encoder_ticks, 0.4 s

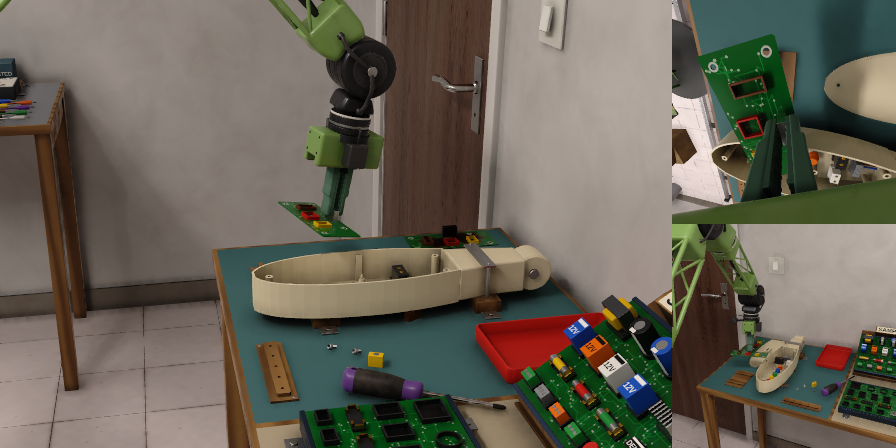R joints -6 41 98 0 52 78, 833 80 907, -19 -3 -98, 93 30 -19, 7. Torso joints 593. Base. Camera 583 -1248 1414, 18 92 -36, 98 -19 0
1980,2516,3165,2044,2639,2941,7,593,0,0,2048

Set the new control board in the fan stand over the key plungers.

2013,2493,3215,2009,2551,2536,0,594,0,0,2048
